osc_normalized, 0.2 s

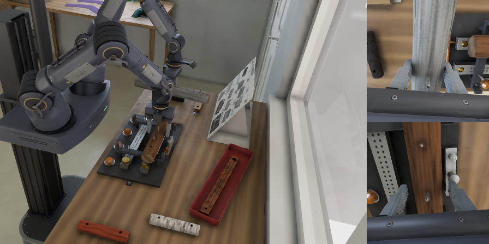R 434 5 87, 0 0 -100, 100 0 0, 68. L 423 256 149, 0 -1 -100, -10 -99 1, 50. Base. Camera 686 -1027 910, -12 80 -58, 97 21 9

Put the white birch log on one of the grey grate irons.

[0.030, -0.067, 0.285, 0.008, -0.009, -0.086, -0.01, -0.059, -0.188, 0.119, 0.008, -0.009, -0.281, 0.28, 0.000, 0.000, 0.000]
